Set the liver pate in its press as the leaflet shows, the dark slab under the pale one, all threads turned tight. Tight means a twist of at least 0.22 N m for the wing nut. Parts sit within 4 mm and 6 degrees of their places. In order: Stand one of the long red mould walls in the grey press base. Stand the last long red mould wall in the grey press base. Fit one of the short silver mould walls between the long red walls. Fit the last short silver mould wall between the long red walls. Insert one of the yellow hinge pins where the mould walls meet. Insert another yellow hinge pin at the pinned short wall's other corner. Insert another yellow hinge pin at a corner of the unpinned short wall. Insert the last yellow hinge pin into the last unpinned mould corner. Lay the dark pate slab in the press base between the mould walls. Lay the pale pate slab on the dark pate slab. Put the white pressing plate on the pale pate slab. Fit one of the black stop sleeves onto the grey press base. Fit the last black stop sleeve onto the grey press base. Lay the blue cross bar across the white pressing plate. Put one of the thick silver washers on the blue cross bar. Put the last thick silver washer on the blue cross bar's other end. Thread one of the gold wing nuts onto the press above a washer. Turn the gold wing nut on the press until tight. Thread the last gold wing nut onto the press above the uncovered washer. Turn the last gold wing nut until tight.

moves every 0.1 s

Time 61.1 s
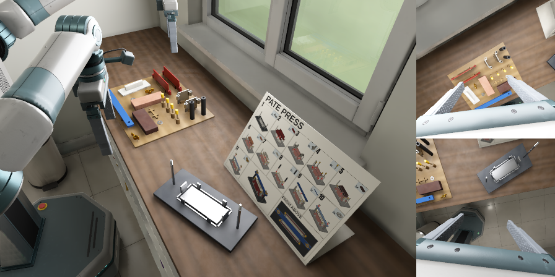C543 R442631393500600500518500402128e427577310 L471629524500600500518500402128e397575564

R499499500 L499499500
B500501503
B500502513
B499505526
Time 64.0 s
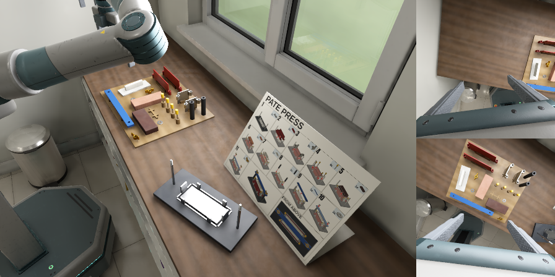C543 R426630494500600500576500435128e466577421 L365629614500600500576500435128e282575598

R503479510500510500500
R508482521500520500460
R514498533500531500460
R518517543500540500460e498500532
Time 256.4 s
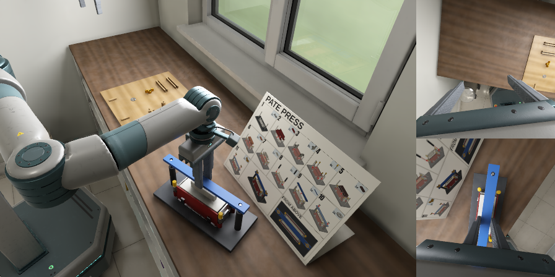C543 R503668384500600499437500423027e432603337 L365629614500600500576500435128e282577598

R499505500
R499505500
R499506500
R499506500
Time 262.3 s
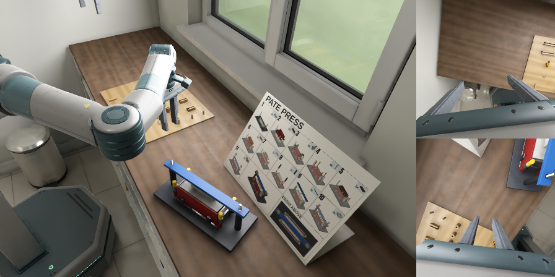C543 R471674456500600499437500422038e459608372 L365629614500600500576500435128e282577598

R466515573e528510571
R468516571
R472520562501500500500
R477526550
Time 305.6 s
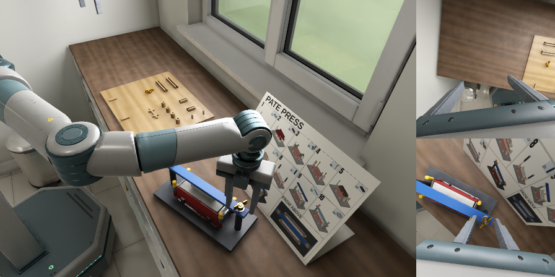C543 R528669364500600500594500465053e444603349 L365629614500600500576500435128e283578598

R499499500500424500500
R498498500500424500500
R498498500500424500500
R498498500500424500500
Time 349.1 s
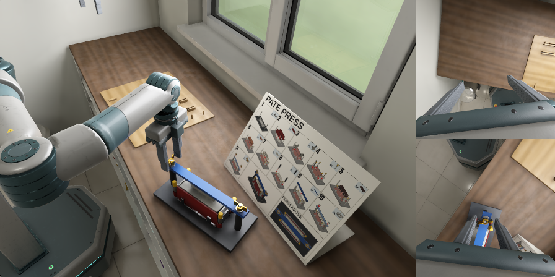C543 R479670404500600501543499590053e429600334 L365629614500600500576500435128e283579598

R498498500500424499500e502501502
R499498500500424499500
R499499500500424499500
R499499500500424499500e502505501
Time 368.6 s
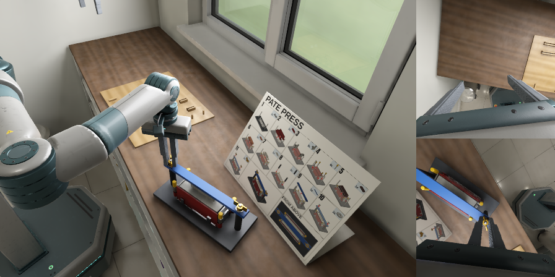C543 R478670404500600500402500520016e429600334 L365629614500600500576500435128e283579598

R500499503501576500500
R500499502501576500500e503501503
R501499502501577500500
R501499502501577500500
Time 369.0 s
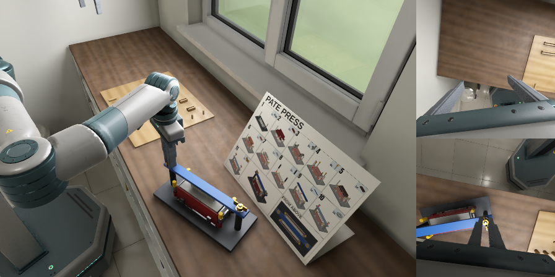C543 R478670404500600500455500590016e429600334 L365629614500600500576500435128e283579598

R501499502501577500500e502500502
R502499501501577500500
R502499501500577500500
R502499501500577500500e502501501
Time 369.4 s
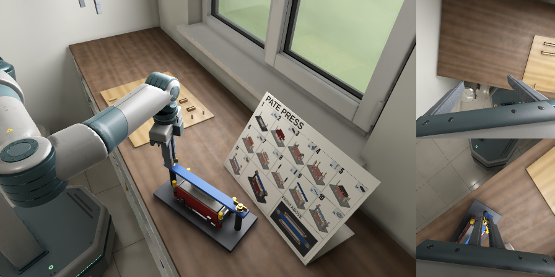C543 R478670404499600501534500594016e429599335 L365629614500600500576500435128e283579598

R502499500500577499500
R501499500500577499500
R501499499500577500500e502500502
R501499499500577500500
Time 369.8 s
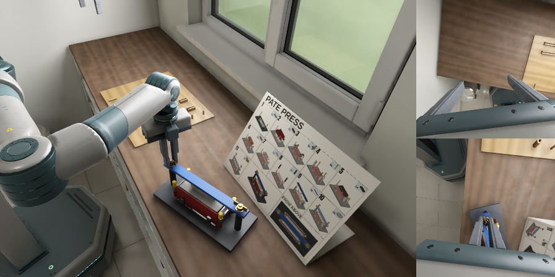C543 R478670405500600501592500540016e429599334 L365629614500600500576500435128e283579598

R500499499500573500500
R500499499500555500500
hold
hold
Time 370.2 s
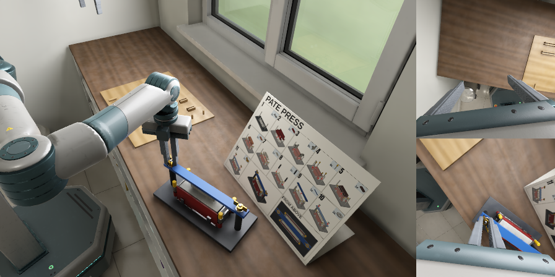C543 R478670405500600501598500478016e429599334 L365629614500600500576500435128e283579598

hold
hold
hold
R499499499500492500537
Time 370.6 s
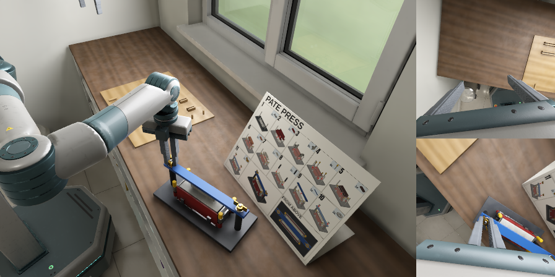C543 R479670405500600501596500474016e429598334 L365629614500600500576500435128e283579598

R499499498500482500500e502505501
R499499498499465500500
R499498499500450500500
R499498501500439499500
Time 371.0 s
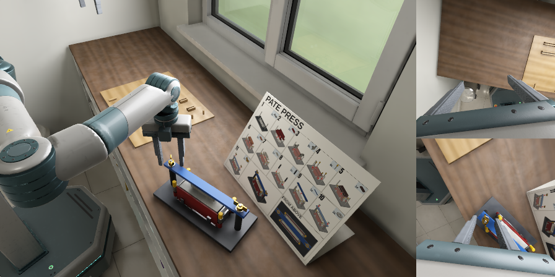C543 R479670404500600501600500502053e429599334 L365629614500600500576500435128e283579598

R498498501500434499500
R498499500500433499500e501503500
R499499500500432499500
R499499500500432499500
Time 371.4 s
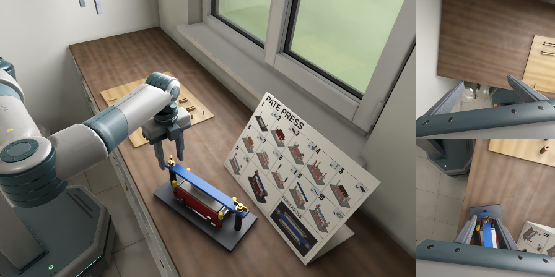C543 R478670404500600501575499566053e429600334 L365629614500600500576500435128e283579598

R499499500500432499500
R499498500500432499500e503502503
R499498500500432499500
R498498500500432500500
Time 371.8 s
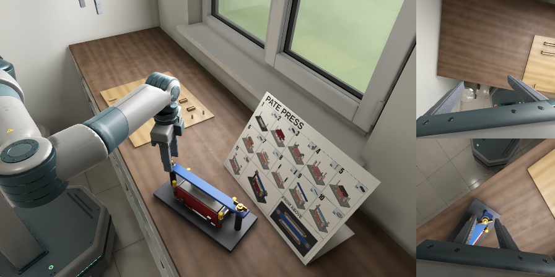C543 R479670405500600501521499598053e429600334 L365629614500600500576500435128e283579598

R498499500500431500500
R498499499500431499500e502502502
R499499500500435499500
R499499500500452499500
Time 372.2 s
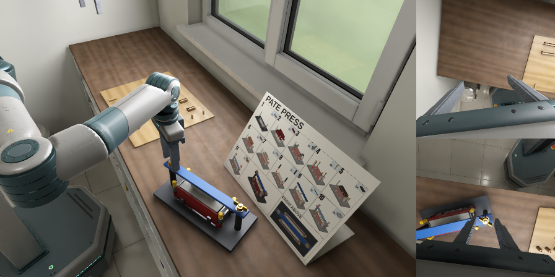C543 R479670405500600501444499583053e429600334 L365629614500600500576500435128e283579598

hold
hold
R499499500500496500500
hold
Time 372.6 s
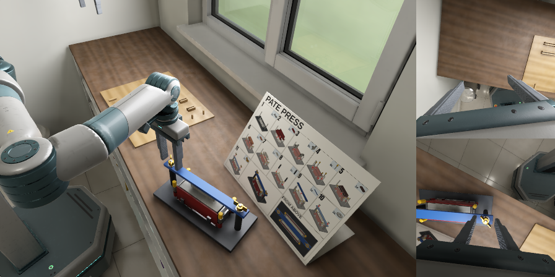C543 R479670405500600501425500566053e429600334 L365629614500600500576500435128e283579598

hold
hold
R498498500500501500460
R498498500500503500460
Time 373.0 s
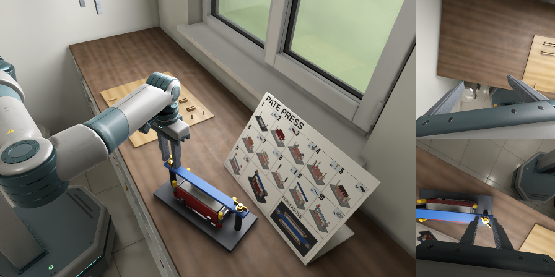C543 R479670405500600501425499566038e429600334 L365629614500600500576500435128e283579598

R498498500500508500462
R498499500500517500500
R498499500500533500500
R498499500500549500500e501502500
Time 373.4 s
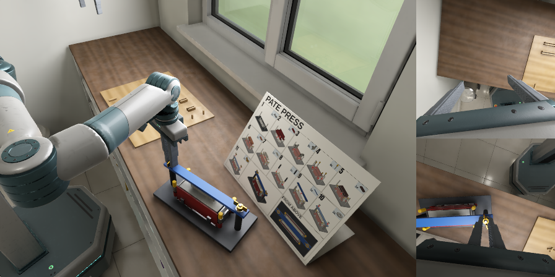C543 R479670404500600501441500581016e429600335 L365629614500600500576500435128e283579598

R498499500500561500500
R498499500500567500500
R498498500500569500500
R498498500500570501500e502501501
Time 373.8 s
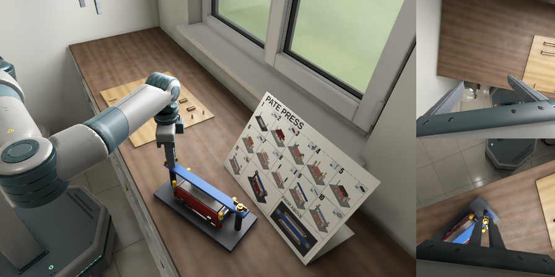C543 R479670404501600500497500600016e429600334 L365629614500600500576500435128e283579598

R498498500501570501500
R498498501501570501500
R498498501501570501500
R498498501501567500500e502501502
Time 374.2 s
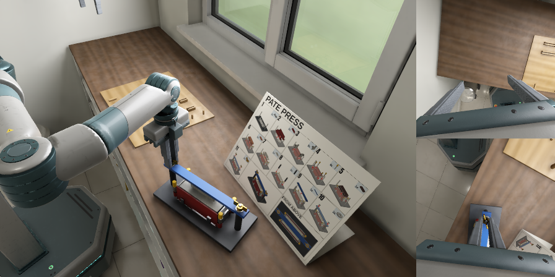C543 R479670404500600500572499570016e429599334 L365629614500600500576500435128e283579598

R498498502501550500500
hold
hold
hold
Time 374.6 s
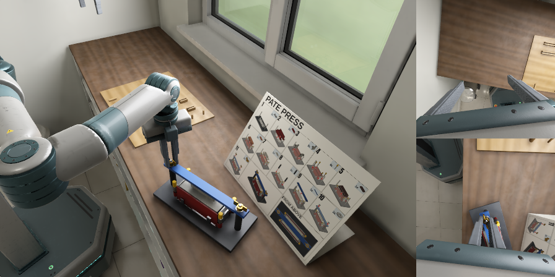C543 R478670404500600500590500543016e429600334 L365629614500600500576500435128e283579598

hold
hold
hold
R499499500500500500500
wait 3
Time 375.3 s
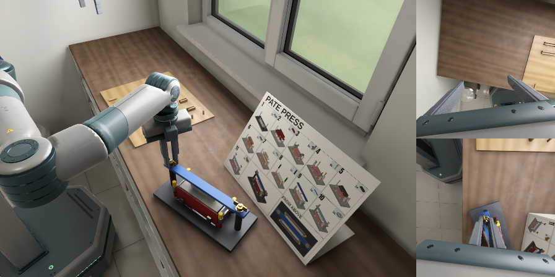C543 R478670404500600500590500543016e429600334 L365629614500600500576500435128e283579598

hold
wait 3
R499499500500500500520
hold
hold
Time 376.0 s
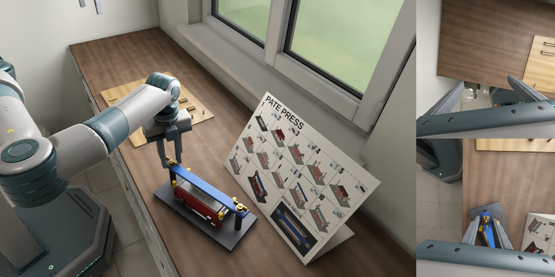C543 R479670404500600500590500543036e429600334 L365629614500600500576500435128e283579598

hold
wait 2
R498492501501502500500e501493501 Le501497501
R498483501
R495467497
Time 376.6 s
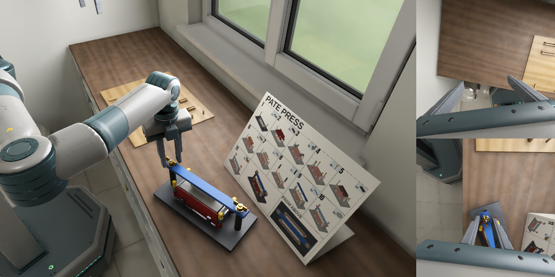C543 R479668404500600501591500542036e429598334 L365629614500600500576500435128e283578598

R490455490
R481450480
R473451470e471494481
R469458466e466494479
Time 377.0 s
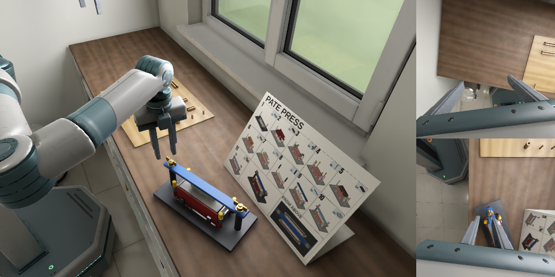C543 R475655400500600501591499541036e424596331 L365629614500600500576500435128e283578598

R470464467e466494480
R474472472e470490484
R479477477e474485488
R484483483e481487492
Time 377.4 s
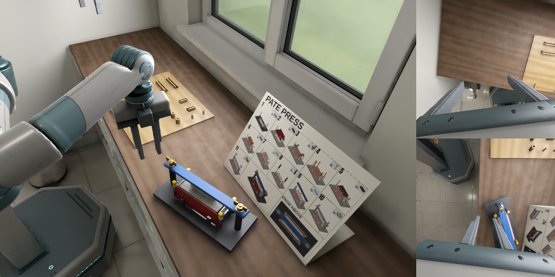C543 R467645390500600501591499541036e413593324 L365629614500600500576500435128e283578598

R488488488e487490495
hold
hold
hold
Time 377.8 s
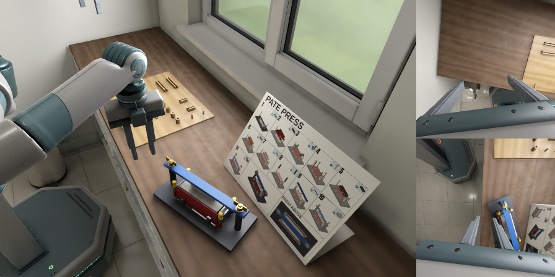C543 R464642387500600501591500541036e410591323 L365629614500600500576500435128e283578598

hold
hold
hold
hold
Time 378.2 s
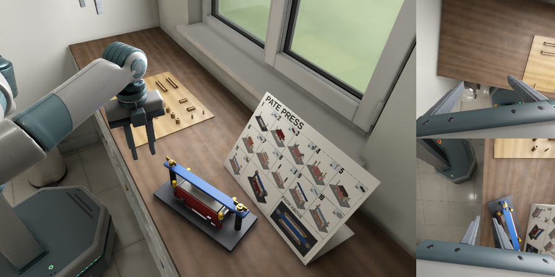C543 R464642387500600501591500541036e409591323 L365629614500600500576500435128e283578599

hold
hold
hold
hold
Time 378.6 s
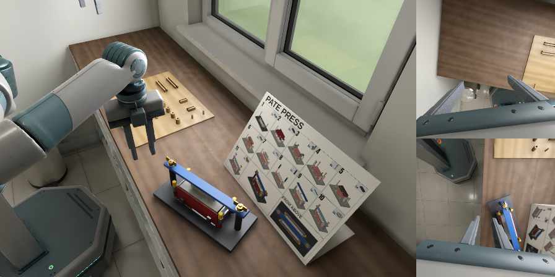C543 R464642387500600501591500541036e410591323 L365629614500600500576500435128e283578599

done
